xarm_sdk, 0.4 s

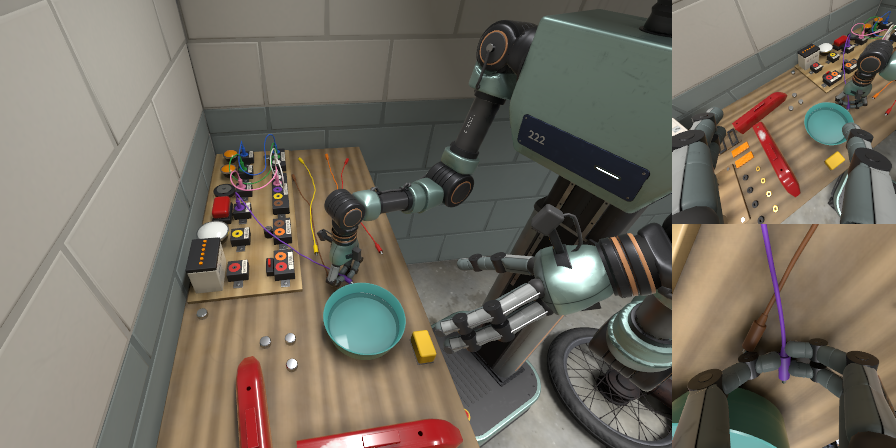R 461 -216 1, -1 5 -100, -92 -40 -1, 4, tips 0 -11 128, 12 9 130, -12 11 130. L 498 116 365, 56 -56 -61, -79 -57 -22, 126, tips 0 75 145, 12 -74 147, -12 -74 147. Base. Camera 763 257 710, -37 -64 -67, -88 48 2
right.set_servo_cartesian([460.9, -215.8, 1.2, -179.4, 2.6, -66.5])
right.set_gripper_position(28)
right.move_thumb(0.0, -11.2, 128.2)
right.move_index(11.5, 9.3, 129.5)
right.move_middle(-11.5, 10.9, 130.5)
left.set_servo_cartesian([498.4, 116.4, 364.6, -160.5, -49.6, -69.6])
left.set_gripper_position(850)
left.move_thumb(0.0, 75.1, 145.4)
left.move_index(11.5, -74.1, 146.5)
left.move_middle(-11.5, -74.1, 146.5)
base.move(0.0, 0.0, 0.0)

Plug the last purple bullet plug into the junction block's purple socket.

right.set_servo_cartesian([463.3, -278.1, 27.3, -167.5, -2.7, -53.2])
right.set_gripper_position(0)
right.move_thumb(0.0, 0.4, 120.3)
right.move_index(11.5, 0.1, 124.5)
right.move_middle(-11.5, -1.0, 124.2)
left.set_servo_cartesian([498.5, 116.6, 364.6, -160.5, -49.6, -69.6])
base.move(0.1, 0.0, 0.0)
